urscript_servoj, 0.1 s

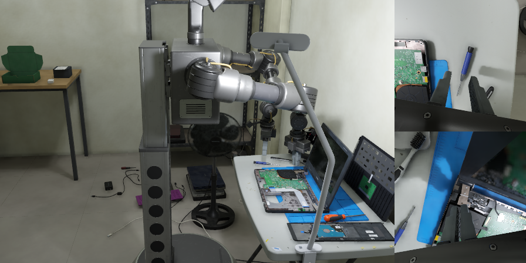R joints 78 -8 -107 68 -69 -9 134, 508 46 62, 6 4 -100, 53 -85 0, 4. L joints 83 23 -116 117 -62 -18 -14, 386 151 71, -3 -6 -100, 25 97 -7, 31. Torso joints 726. Base. Camera 0 -1473 803, 4 93 -36, 100 -4 1
servoj([1.3532, -0.1435, -1.8597, 1.1820, -1.2038, -0.1524, 2.3412]) # right
rq_move(245) # right
servoj([1.4400, 0.3992, -2.0312, 2.0422, -1.0895, -0.3072, -0.2451]) # left
rq_move(183) # left
set_torso([0.726])
set_base([0.000, 0.000, 0.0000])

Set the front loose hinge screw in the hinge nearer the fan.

servoj([1.3427, -0.1476, -1.8673, 1.1562, -1.1908, -0.1512, 2.3218]) # right
rq_move(251) # right
servoj([1.4321, 0.3456, -2.0568, 2.0275, -1.1324, -0.3450, -0.2054]) # left
set_base([0.000, 0.000, 0.0002])
